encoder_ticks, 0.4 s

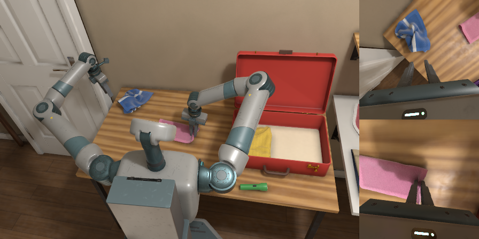R joints 113 23 -120 117 101 -56 97, 516 -53 777, 2 12 -99, -20 -97 -12, 12. L joints 109 58 -95 83 101 -93 -13, 658 446 943, 13 -11 -99, -63 -77 0, 36. Torso joints 523. Base. Camera -574 -287 2050, 67 18 -72, 15 -98 -11
3336,2313,680,3374,3194,1410,3152,12,3294,2707,969,2995,3198,988,1898,36,523,0,0,2048

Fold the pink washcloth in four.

3331,2305,681,3367,3194,1410,3153,7,3293,2707,969,2993,3199,988,1897,36,523,0,0,2048
